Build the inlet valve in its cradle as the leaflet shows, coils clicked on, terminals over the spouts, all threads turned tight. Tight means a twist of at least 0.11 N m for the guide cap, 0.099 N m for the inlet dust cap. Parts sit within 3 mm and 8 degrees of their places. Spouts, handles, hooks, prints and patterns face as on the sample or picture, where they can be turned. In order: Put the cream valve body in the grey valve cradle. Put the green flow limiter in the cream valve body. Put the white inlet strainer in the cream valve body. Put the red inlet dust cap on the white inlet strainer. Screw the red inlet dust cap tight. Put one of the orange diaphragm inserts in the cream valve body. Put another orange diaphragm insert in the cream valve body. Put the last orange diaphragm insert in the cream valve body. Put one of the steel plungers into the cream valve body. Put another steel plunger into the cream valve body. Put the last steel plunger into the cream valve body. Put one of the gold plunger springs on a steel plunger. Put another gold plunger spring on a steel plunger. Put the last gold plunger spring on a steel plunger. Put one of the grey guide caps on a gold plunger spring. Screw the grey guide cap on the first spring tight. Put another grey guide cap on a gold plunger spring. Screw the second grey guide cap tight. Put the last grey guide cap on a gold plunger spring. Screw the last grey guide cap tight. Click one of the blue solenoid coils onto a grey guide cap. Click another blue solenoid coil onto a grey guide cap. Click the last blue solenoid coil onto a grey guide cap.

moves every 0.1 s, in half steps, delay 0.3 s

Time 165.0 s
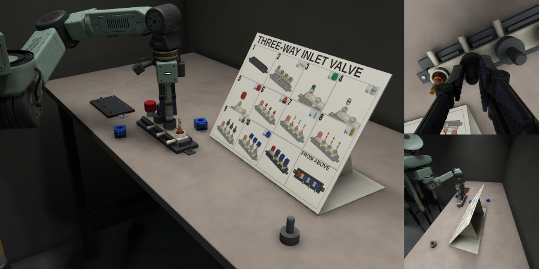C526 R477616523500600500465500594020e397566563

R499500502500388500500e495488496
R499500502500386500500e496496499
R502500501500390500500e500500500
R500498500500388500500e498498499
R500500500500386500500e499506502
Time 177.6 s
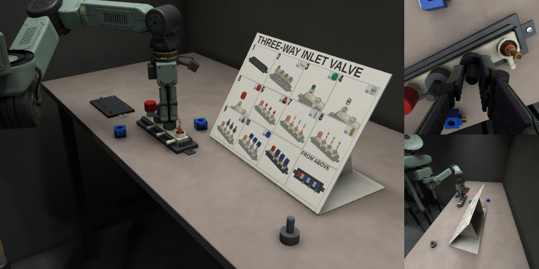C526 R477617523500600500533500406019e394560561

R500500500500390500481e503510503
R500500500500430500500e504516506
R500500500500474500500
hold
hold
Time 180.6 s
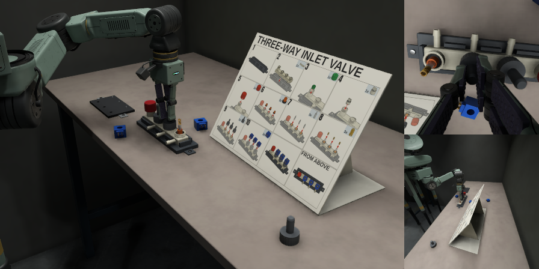C526 R477617523500600500455500589011e397571564

hold
hold
hold
R500502500500510500500
R500502500500520500500
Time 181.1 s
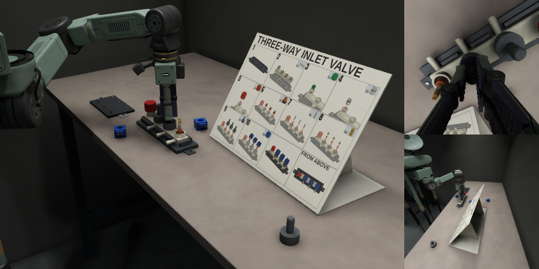C526 R477617523500600500498500600012e399574564

R500502500500516500500
hold
hold
R500502500500502500510
R500502500500502500508
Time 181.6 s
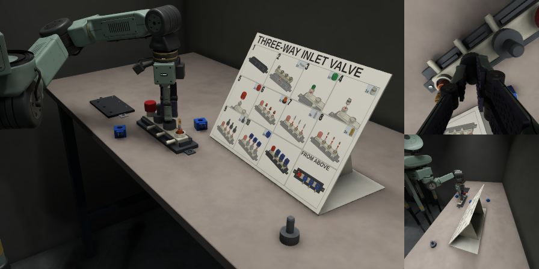C526 R477617523500600500507500600011e399575565

hold
hold
R500498500
R500486500
R500472500
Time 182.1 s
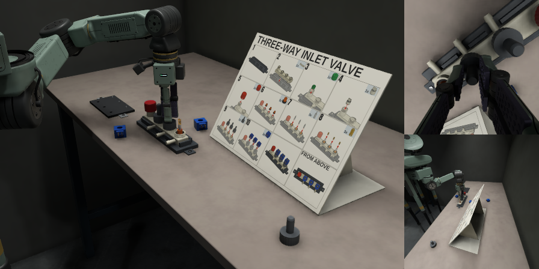C526 R477618523500600500509500600022e399575565

R500460500e495456492
R504456495500496500508e495436485
R519460467500476500500e520432480
R538468435500454500500
R550480414500440500500
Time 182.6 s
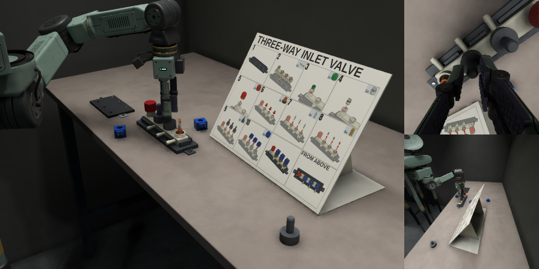C526 R477610523500600500507500600020e398567563

R555488406500434500500e588458467
R553494405500432500500e596480468
R553496407500432500500e599502469
R553500405501432498500e599498461
R555502406501432498500e596502455
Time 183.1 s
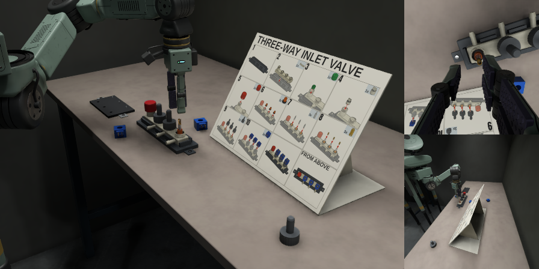C526 R488605503499600500462500593028e418554555

R556500404499430497500e593498448
R553504405498432499500e590508444
R553504407498434499500e584506438
R555506407499434497500e581514434
R555506407501432498500e575508428
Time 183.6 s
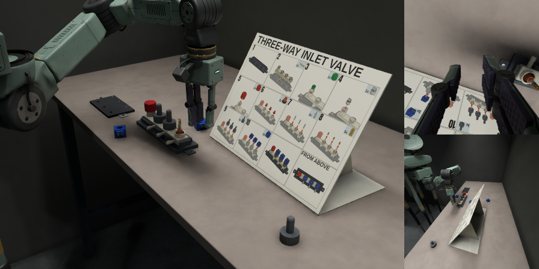C526 R503604478500600500414499552028e445555542

R553508405500430500500
R555510406499432497500
R555510407499434497500e559514418
R555512407499432497500e560522411
R555516407501432498500e548516407
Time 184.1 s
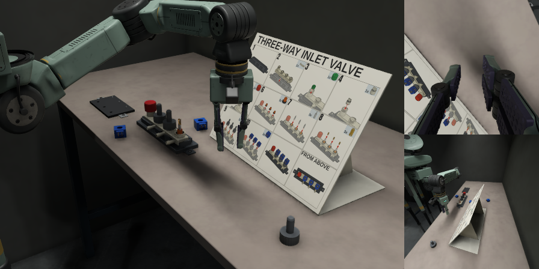C526 R517606452499600500400499492028e464555521

R555520407501432498500e540508400
R553522407499434497500
R552528415499438497500
R544532429499446497500
R529532453499464497500
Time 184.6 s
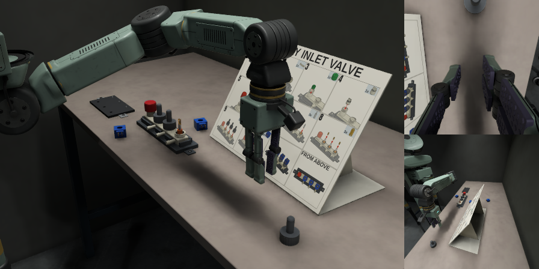C526 R531610427499600500423500436028e477559495

R516526476501482498500
R509516493
R504506500498498499500
hold
R499500502
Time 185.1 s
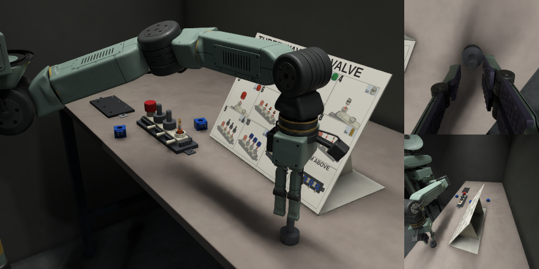C526 R539617413500600501450500414028e480563481

R499502502
R499514502
R497530501
R498538499
R500534500
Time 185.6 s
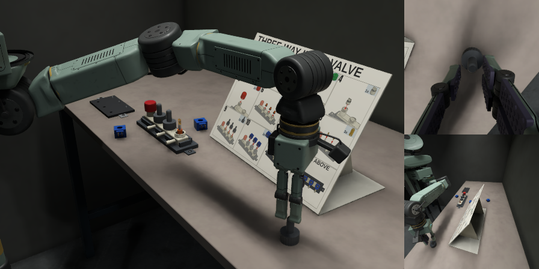C526 R540618414500600500450500413028e480564482

R500520500
R500512500501500498472
hold
hold
hold
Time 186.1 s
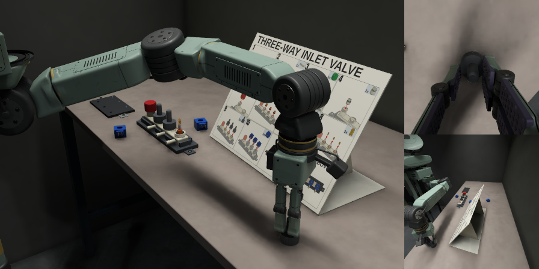C526 R539626414500600500450500413028e481567483

hold
hold
hold
hold
R500498500
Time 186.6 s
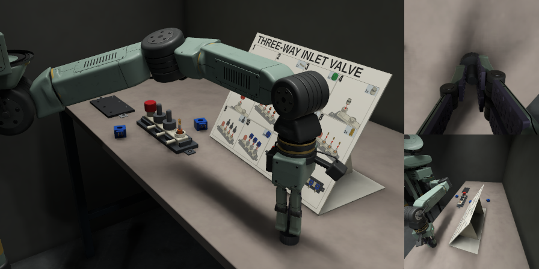C526 R539626414501600500450500413012e481567483

R500488500
R497476503500498500500
R489462517500486500500
R480454535500472500500
R468450563499452502500
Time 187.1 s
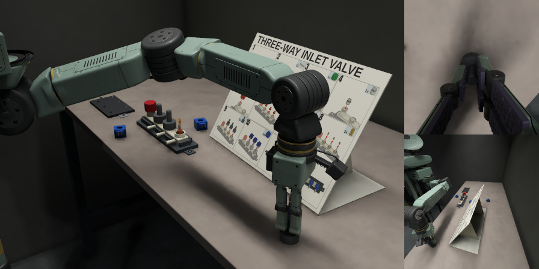C526 R539624414501600500450500413012e481565483

R454456581499436502500e470468589
R448462591499428502500e467480597
R447466593501426503500e465496598
R448470596501424503500e458492593
R448474596499424502500e452496591
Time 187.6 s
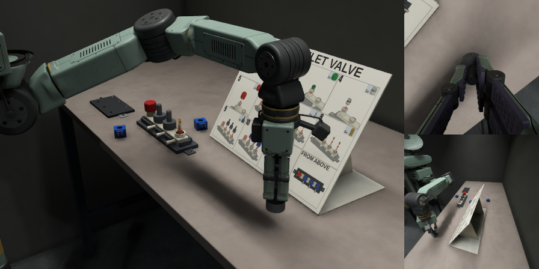C526 R531613428501600500488500401012e474557503

R446476597499424502500e447500589
R446478597501422503500e436490583
R445480599501422503500e429488580
R444480596499424502500e430502576
R445482599499420502500e423498573
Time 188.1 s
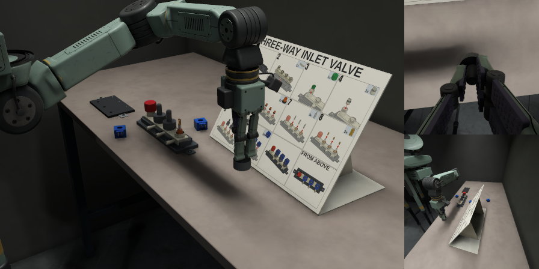C526 R517605454501600500555499417012e460555527

R445486599499420502500e411486565
R446488597501422503500e404478555
R444490601501420503500e395478550
R444492601499422502500e394480541
R444498601499422502500e392484536
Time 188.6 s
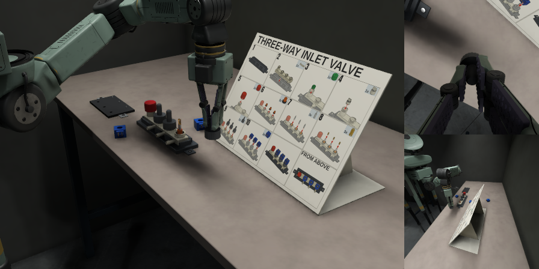C526 R502601480501600500597499474012e437552546

R447506593499426502500e399490528
R454514581502434501500
R470520557502454501500
R484520530500476500500
R493516512
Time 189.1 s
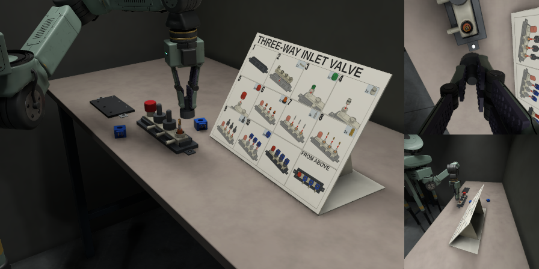C526 R487600505501600499590500543012e409549555

hold
hold
hold
R503504499
R503510499
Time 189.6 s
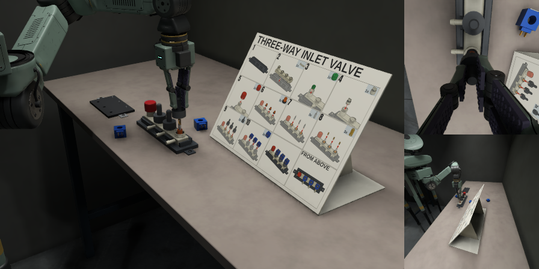C526 R484604511501600500582500557012e405549555

R500514500
R500514500
R500520500
R500526500
R498528499
R500526500
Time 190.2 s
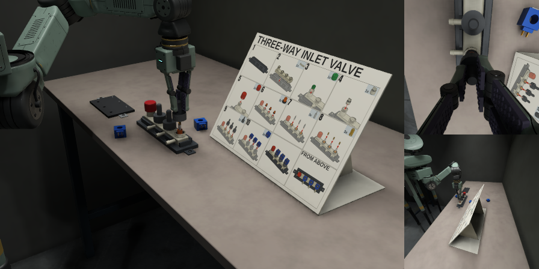C526 R484607511501600500582500557012e405550556

R500526500
R500526500
R500520500
R500512500
R500504500
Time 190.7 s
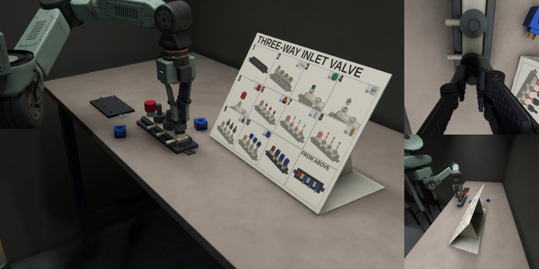C526 R484614511500600500582500557012e406553557

R500504500500500500500
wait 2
R500502500500548500500e506528511
R500502500500598500500
R502502501500618500500
R502502501500618500500
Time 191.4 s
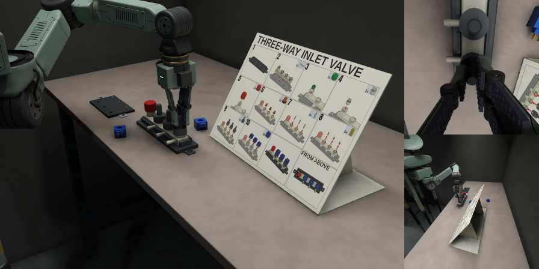C526 R484616511500600500584500554011e407555558

R502502501500620500500e514552514
R502502501500622500500
R502502501500620500500e508532507
R502502501500620500500e501508503
R502502501500622500500
